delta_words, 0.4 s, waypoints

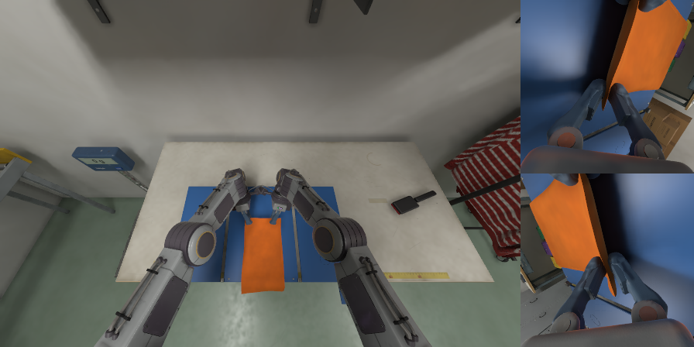R 50 667 180, -24 75 -61, 0 63 78, 4. L -44 668 180, 24 75 -61, 0 -63 -78, 3. Base. Head 0 60. Camera 1559, 0 87 50, 100 0 0

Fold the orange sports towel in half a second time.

R away 1 tipaway 0 close 3 L away 1 tipaway 0 close 3 B500500500 E500500
